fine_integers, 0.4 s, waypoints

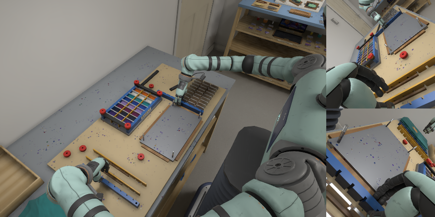R 492 -166 38, 1 -9 -100, -1 100 -9, 19, tips 12 24 104, 20 55 105, 5 55 105. L 506 367 112, 3 -8 -100, -31 95 -9, 18, tips 12 -24 105, 20 -55 105, 5 -55 105. Base. Camera 196 530 784, 34 -59 -73, -84 -54 5
49158,-16612,3792,-200,31329,-1456,1868,1238,2383,10417,1967,5509,10495,529,5513,10530,50603,36656,11157,-4947,30871,-1324,1838,1240,-2400,10453,2014,-5510,10519,529,-5486,10514,0,0,0

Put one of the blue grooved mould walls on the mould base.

49164,-16636,3781,-201,31334,-1443,1907,1227,2359,10420,1966,5531,10500,527,5531,10504,49943,36381,7475,-846,31299,-1341,1867,1251,-2375,10457,2034,-5540,10540,528,-5505,10522,-7,-9,0
